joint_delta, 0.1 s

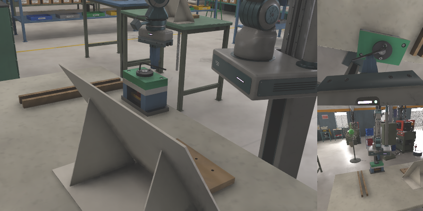R joints -16 23 -10 125 7 32 -36, 455 56 976, 0 0 -100, 61 -80 0, 0. Torso joints 591. Base. Camera 704 1087 1294, -23 -89 -40, -97 24 3

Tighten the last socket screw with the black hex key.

R477544507417501541535500 B500500500
